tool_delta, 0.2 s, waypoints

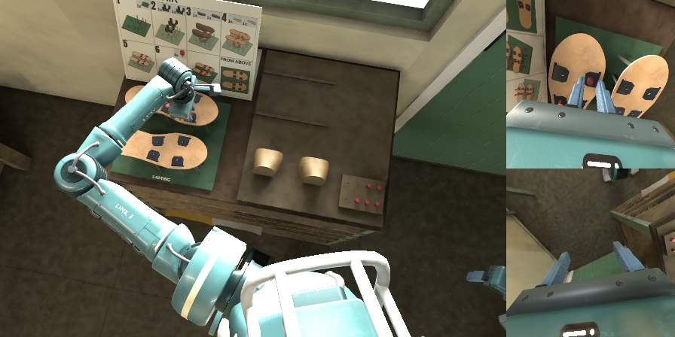R 560 913 -44, 1 100 -1, -88 1 48, 80. L -177 972 422, 0 100 0, -19 0 -98, 22. Base. Camera 1951, 0 97 26, 100 0 0

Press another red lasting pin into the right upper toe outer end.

R500500500 L532509484501499500500 B500500500
